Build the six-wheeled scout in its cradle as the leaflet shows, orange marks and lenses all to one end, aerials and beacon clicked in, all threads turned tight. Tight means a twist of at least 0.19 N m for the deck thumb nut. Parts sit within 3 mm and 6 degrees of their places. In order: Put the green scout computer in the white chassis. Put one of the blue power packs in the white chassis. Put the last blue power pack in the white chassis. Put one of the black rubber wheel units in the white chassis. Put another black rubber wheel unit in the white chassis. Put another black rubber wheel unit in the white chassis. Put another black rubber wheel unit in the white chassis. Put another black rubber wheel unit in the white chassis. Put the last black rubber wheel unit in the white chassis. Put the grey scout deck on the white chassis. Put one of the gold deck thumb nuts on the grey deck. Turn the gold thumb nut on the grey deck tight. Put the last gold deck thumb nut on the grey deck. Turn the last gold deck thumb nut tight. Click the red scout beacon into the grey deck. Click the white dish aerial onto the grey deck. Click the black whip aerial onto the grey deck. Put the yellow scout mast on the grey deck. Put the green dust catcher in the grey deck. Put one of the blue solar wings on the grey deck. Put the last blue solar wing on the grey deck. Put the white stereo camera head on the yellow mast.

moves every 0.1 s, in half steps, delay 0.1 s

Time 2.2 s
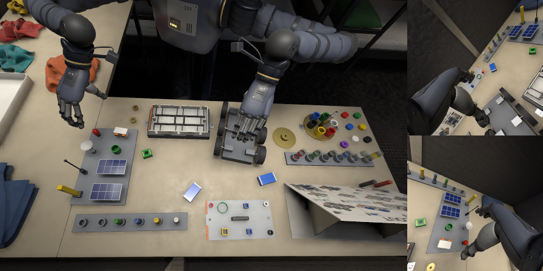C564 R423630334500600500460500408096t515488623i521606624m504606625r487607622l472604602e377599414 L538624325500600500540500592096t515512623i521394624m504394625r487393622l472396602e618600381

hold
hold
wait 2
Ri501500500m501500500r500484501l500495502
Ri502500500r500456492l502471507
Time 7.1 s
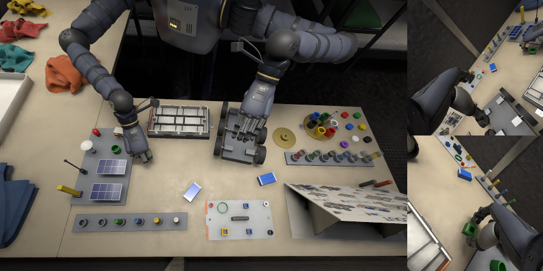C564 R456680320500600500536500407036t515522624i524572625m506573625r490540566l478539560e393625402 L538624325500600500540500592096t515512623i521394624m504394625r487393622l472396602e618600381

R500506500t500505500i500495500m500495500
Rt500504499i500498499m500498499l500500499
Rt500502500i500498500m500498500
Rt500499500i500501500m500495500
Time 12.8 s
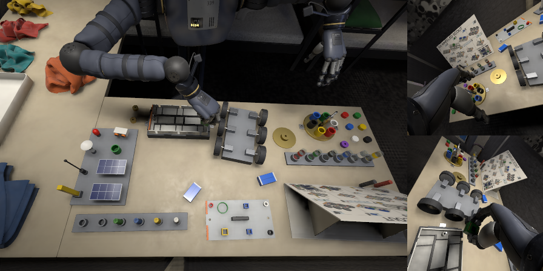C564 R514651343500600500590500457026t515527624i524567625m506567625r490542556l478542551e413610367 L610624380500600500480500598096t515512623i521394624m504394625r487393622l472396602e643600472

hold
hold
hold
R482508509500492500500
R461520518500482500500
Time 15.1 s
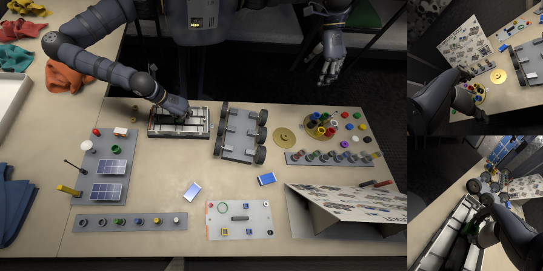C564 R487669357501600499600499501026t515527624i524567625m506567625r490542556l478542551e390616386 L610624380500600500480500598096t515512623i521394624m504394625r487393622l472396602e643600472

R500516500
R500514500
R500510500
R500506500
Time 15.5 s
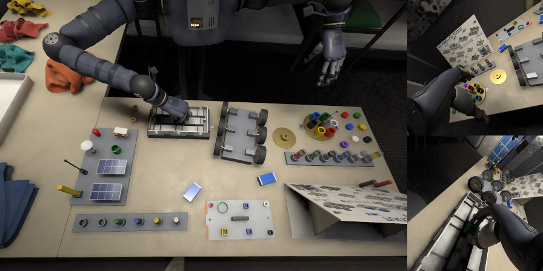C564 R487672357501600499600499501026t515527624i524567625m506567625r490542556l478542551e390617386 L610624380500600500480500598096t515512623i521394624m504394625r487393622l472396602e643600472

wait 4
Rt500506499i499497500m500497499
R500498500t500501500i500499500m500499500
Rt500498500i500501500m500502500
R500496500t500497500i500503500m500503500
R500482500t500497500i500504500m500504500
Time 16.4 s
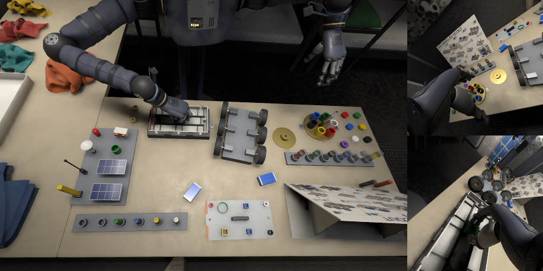C564 R487672357501600499600499501030t515524624i524569625m506569625r490542556l478542551e390617386 L610624380500600500480500598096t515512623i521394624m504394625r487393622l472396602e643600472

R500468497500502500500t500497500
R506460475500508500500i500502500m500503500r500500503l500499501e506478488
R510460448500514500500t500496500i500503500m500503500r500499504l501498505e518484478
R518470417500520500500t500493500i500506500m500506500r500498507l500499504e532494467
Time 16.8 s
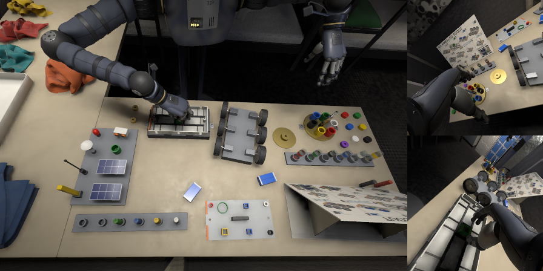C564 R488665353501600499600499497036t515522624i524572625m506573625r490542557l478541552e391615385 L610624380500600500480500598096t515512623i521394624m504394625r487393622l472396602e643600472

R523484394500526500500t500494500l500499503e541496459
R524492386500530500500r500500504l500500502e552502456
R524500386500530500500r500500502e553502457
R524506386500530500500r500500502l501500502
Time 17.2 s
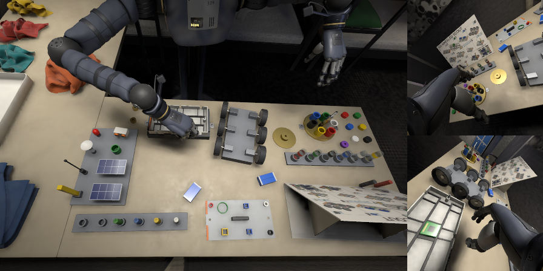C564 R492662330501600500597499477047t515516624i524578625m506578625r490541564l478540556e399614377 L610624380500600500480500598096t515512623i521394624m504394625r487393622l472396602e643600472

R524510386498530501500r500500502
R525514385498530501500l500500502
R524518386498530501500r500500501
R522522393498528501500
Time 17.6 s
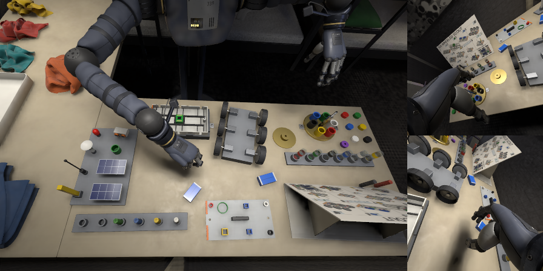C564 R498665302500600501589500454048t515515624i524578625m506578625r490541566l478540559e418616365 L610624380500600500480500598096t515512623i521394624m504394625r487393622l472396602e643600472

R520526404497526500500e577506474
R516528423497522500500l501499501e568502479
R511528443498516501500
R507526464498510501500
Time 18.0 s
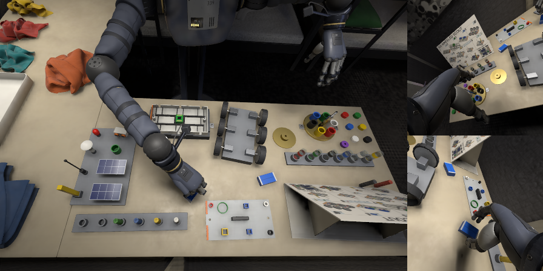C564 R502670285500600501580501440048t515515624i524578625m506578625r490540566l479539560e433617360 L610624380500600500480500598096t515512623i521394624m504394625r487393622l472396602e643600472

R503520482
R499512493
hold
hold
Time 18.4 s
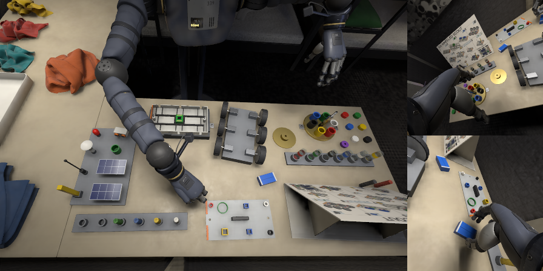C564 R502673283500600500579500439048t515515624i524578625m506578625r490540566l479539560e437618360 L610624380500600500480500598096t515512623i521394624m504394625r487393622l472396602e643600472

hold
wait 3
R500514500
R500530500
R500534500
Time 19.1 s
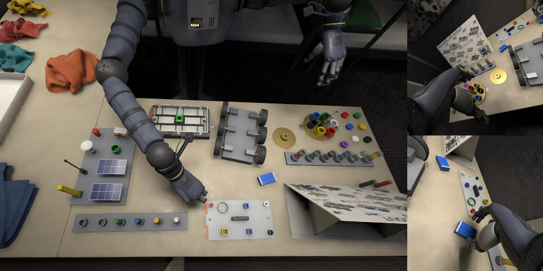C564 R502675283500600500579500438048t515515624i524578625m506578625r490540566l479539560e437620360 L610624380500600500480500598096t515512623i521394624m504394625r487393622l472396602e643600472

R500528500499500498500t500504500i500496500m500496500
R498522501t500505500i500495500m500495500
R498512501t500505500i500495500m500495500
R500506500t500504500i500495500m500495500
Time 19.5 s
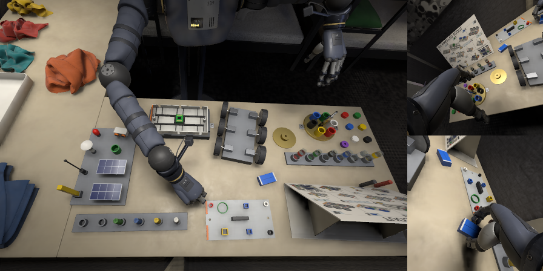C564 R502681283500600500579500438040t515519624i524574625m506574625r490540566l479539560e437622361 L610624380500600500480500598096t515512623i521394624m504394625r487393622l472396602e643600472

Rt500501500i499500500m500499500
R501500502t500504499i499498499m500498499r500500499l500500499
Rt500509498i499496499m500496498r500500497l500500498
Rt501511498i500494499m500494498l501500497
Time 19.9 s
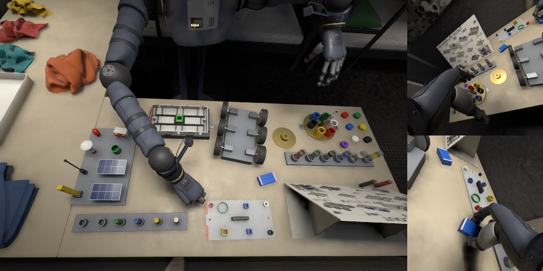C564 R502681283500600500579500438035t515521624i523572625m506572625r490540566l479539560e438623361 L610624380500600500480500598096t515512623i521394624m504394625r487393622l472396602e643600472

Rr500500497
R500494500r500500497l501501497
R500490500i499495499
R500488500t501510498r500500497l500500498
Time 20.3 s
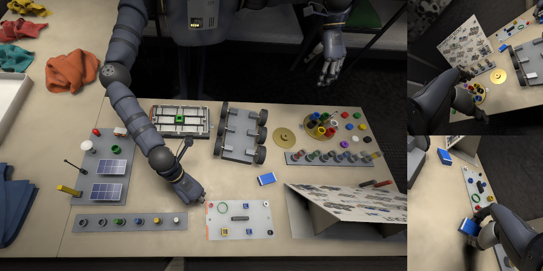C564 R502681283500600500579500439032t515523624i524570625m506570625r491540562l480539556e437622361 L610624380500600500480500598096t515512623i521394624m504394625r487393622l472396602e643600472

R500488500r499500497l500500498
R500490500
Rr500501497l500501498
hold
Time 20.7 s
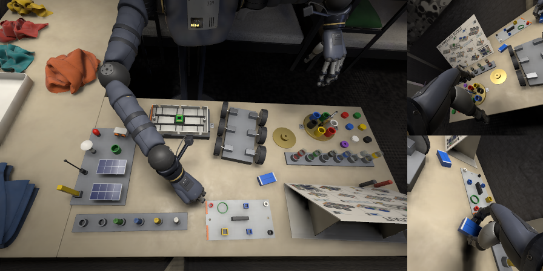C564 R502679283500600500579500439032t515523624i523570625m506570625r490540559l479540553e437621361 L610624380500600500480500598096t515512623i521394624m504394625r487393622l472396602e643600472

hold
R494480512500490500500r499501499l500501499
R489464524500478500500
R481458541500464500500
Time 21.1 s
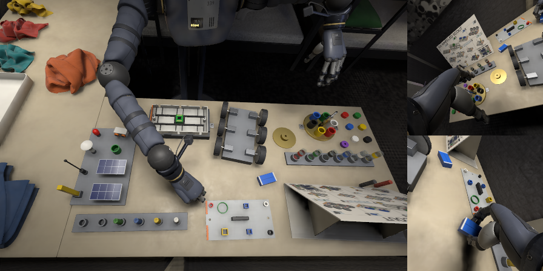C564 R502676284500600500582500443032t515523624i523570625m506570625r490541557l479541552e434620361 L611624380500600500480500598096t515512623i521394624m504394625r487393622l472396602e643600472

R478462556502454499500r500501499l500501499
R476468560502448499500e459492510
R475474561500446500500e465490508
R476476563501446502500
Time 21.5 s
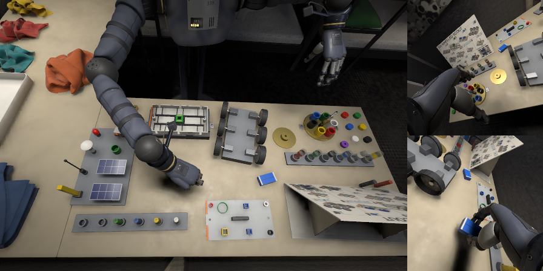C564 R498669294501600500595499469032t515523624i523570625m506570625r490542556l478542551e427619363 L610624380500600500480500598096t515512623i521394624m504394625r487393622l472396602e643600472

R476478563503446500500
R474482564503446500500
R474484564502446499500
R476486563502444499500
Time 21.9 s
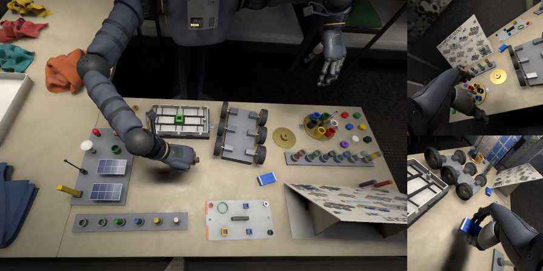C564 R492665308500600500600500509032t515523624i523570625m506570625r490542556l478542551e421619365 L610624380500600500480500598096t515512623i521394624m504394625r487393622l472396602e643600472

R476486563503444500500
R475490561501446502500
R476492563501446502500e487494506
R474492564501446502500e487490503
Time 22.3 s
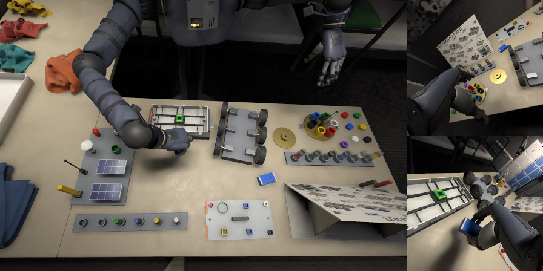C564 R487662321501600500588500548032t515523624i523570625m506570625r490542556l478542551e417619366 L610624380500600500480500598096t515512623i521394624m504394625r487393622l472396602e643600472

R473492563503446500500
R476496563503446500500
R476498563501446502500
R475502561501446502500
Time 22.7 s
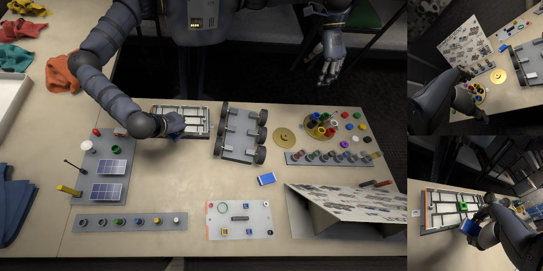C564 R481660337500600500557500582032t515523624i523570625m506570625r490542556l478542551e414618368 L610624380500600500480500598096t515512623i521394624m504394625r487393622l472396602e643600472

R475504561501446502500
R476510560501448502500e487492506
R478514556501452502500e485480504
R482520548501460502500e490486503
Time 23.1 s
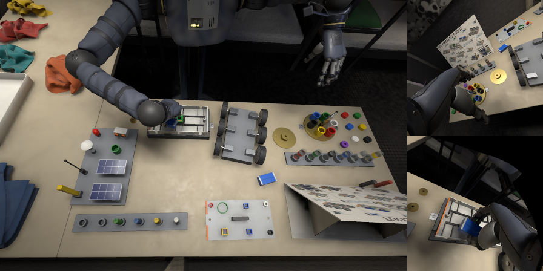C564 R475662350500600500521500598032t515523624i523570625m506570625r490542556l478542551e411616369 L610624380500600500480500598096t515512623i521394624m504394625r487393622l472396602e643600472

R486524537503470500500e493494503
R490526523503480500500e497500503
R495522509500490500500e500498500
R498514504e502498499
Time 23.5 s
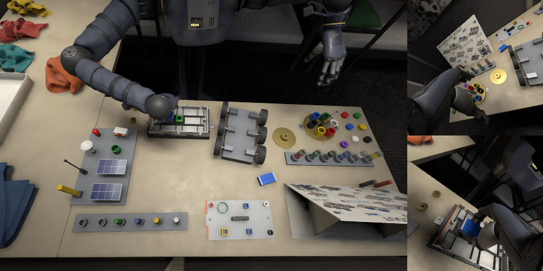C564 R473666356499600501501499600032t515523624i523570625m506570625r490542556l478542551e410616369 L610624380500600500480500598096t515512623i521394624m504394625r487393622l472396602e643599472

Re502500499
hold
hold
hold
hold
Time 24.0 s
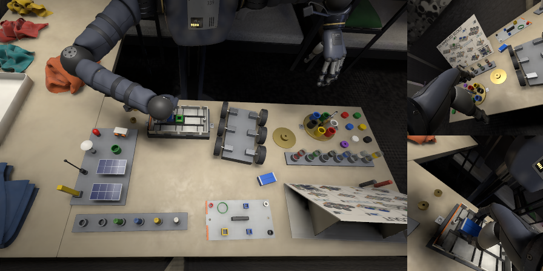C564 R473668357499600501500499600032t515523624i523570625m506570625r490542556l478542551e410616369 L610624380500600500480500598096t515512623i521394624m504394625r487393622l472396602e643599472

R500498500
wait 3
R500506500
R502512499
R502516499
R500514500
